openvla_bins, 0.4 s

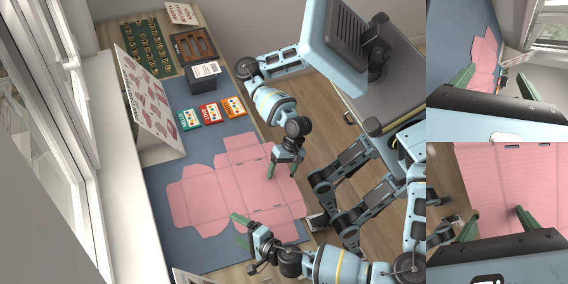R 245 120 1567, -21 82 53, -92 2 -39, 80. L 73 267 1329, -68 -30 66, -15 -83 -53, 90. Base. Camera 1326, -4 -62 -79

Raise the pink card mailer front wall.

125 130 129 123 116 139 169 128 128 128 128 128 128 209 128 128 128
